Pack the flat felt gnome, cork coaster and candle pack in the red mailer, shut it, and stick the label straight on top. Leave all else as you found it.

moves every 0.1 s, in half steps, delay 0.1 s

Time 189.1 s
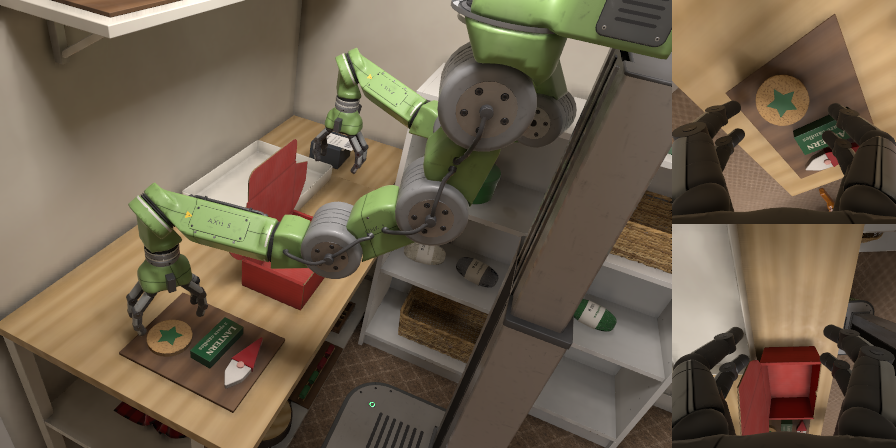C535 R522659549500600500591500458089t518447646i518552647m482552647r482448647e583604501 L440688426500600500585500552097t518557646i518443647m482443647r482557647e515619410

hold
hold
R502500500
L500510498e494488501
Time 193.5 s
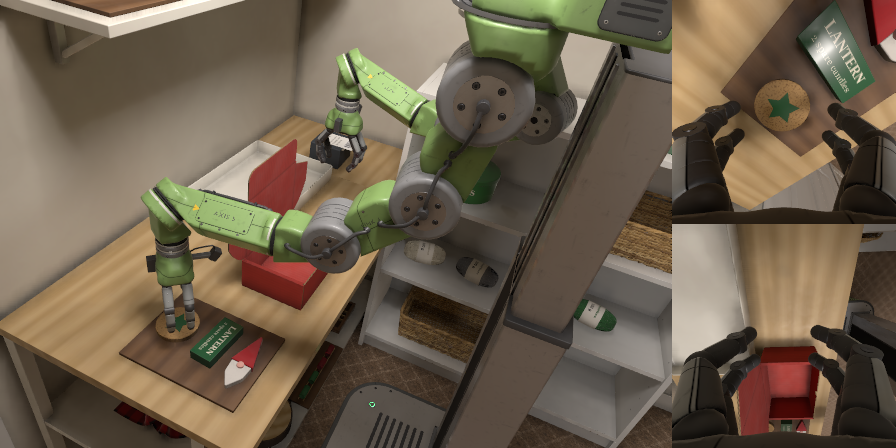C535 R522659549500600500591500458059t518462647i518538646m482538646r482462646e583604501 L442691435500600500531500405097t519556646i518443647m482443647r482556647e515619413

hold
hold
L498512500502500502500
L496526500
L498536498
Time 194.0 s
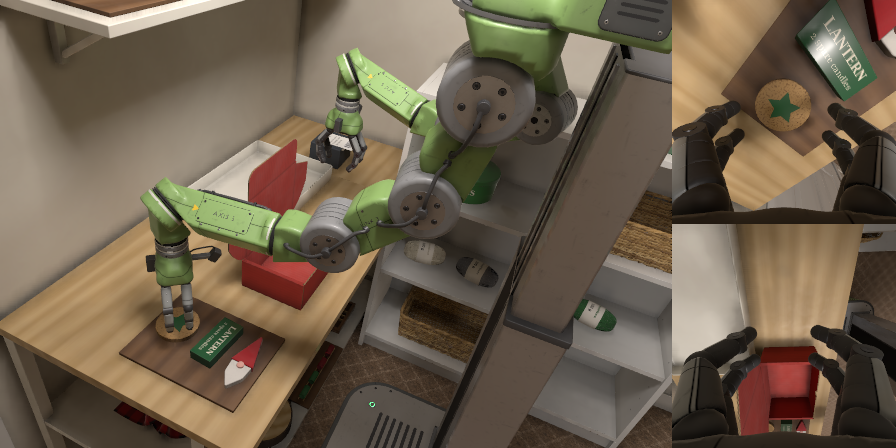C535 R523659549500600500591500458059t518462647i518538646m482538646r482462646e583604501 L441692436500600501531501405097t519556646i518443647m482443647r482556647e514619413

L500538498
L500536500
L502534500t500494500i500503500m500503500r500497500
L502528500t500488500i500509500m500509500r500492500
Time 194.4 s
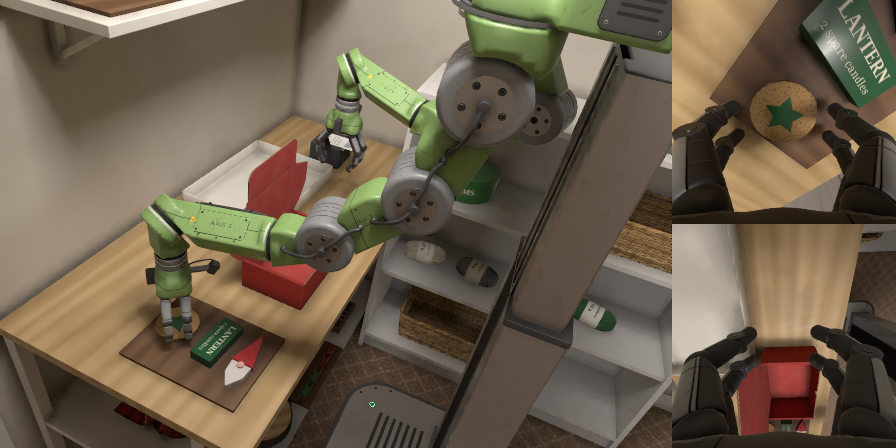C535 R522659549500600500591500458059t518462647i518538646m482538646r482462646e583604501 L441701436500600501531501405097t519556646i518443647m482443647r482556647e512619414

L502522498t500487500i500512500m500512500r500488500
L502512500t500492500i500511500m500511500r500489500
L504508500t500506500i500499500m500501500r500494500
Lt500508500i500499500m500499500r500494500
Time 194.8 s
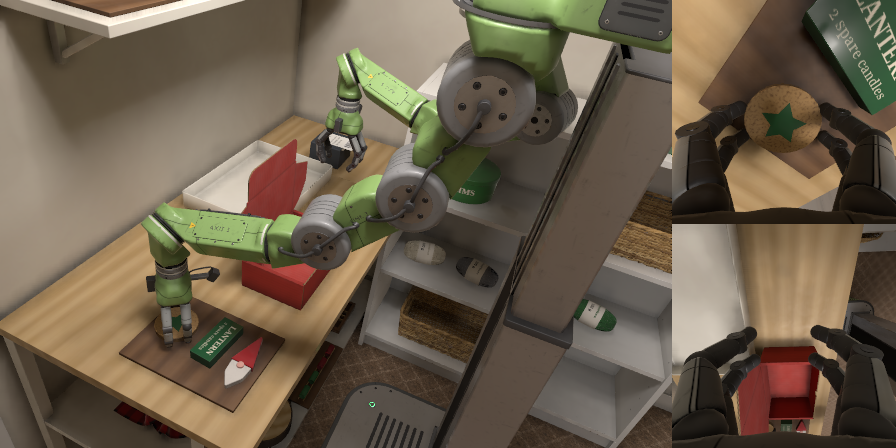C535 R523659549500600500591500458059t518462647i518538646m482538646r482462646e583604501 L441704436499600500531501405079t519547646i518451646m482452646r482549646e511618414

hold
L504508500r500494501
Lt500494500i500505500m500505500
L504504500t500489500i500511500m500511500r500489500
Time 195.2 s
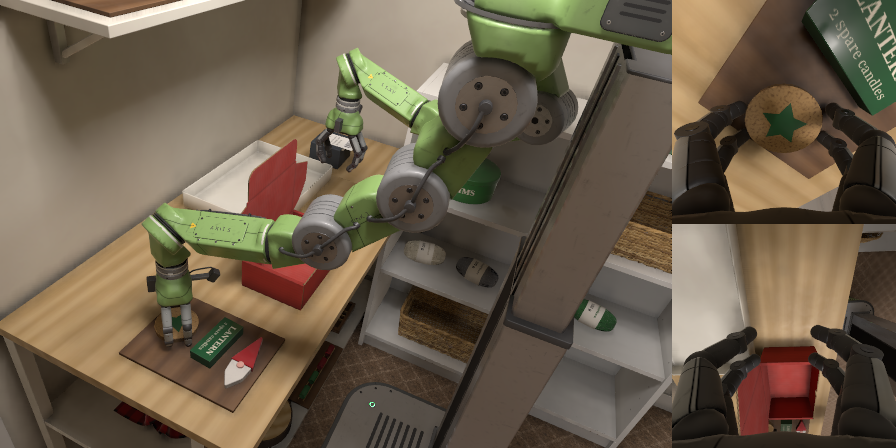C535 R523659549500600500591500458059t518462647i518538646m482538646r482462646e582604501 L441704436499600500531501405082t519550647i518452646m482452646r482549646e511618414

L506480499t500487500i500516500m500516500r500483500
L512450499i500515500r500482500
L534428494500504500500r500484500
L565424491500506500500m500514499
